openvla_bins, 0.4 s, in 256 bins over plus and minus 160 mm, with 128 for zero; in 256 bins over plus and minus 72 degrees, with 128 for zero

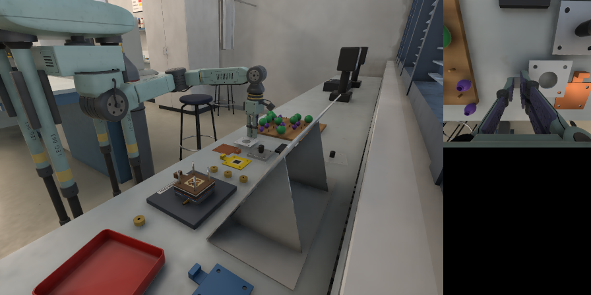R 140 -65 964, 0 91 41, -57 34 -75, 11. Base. Camera 386, -1 -91 -42

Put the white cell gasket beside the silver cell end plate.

132 135 139 128 128 128 0 128 128 128
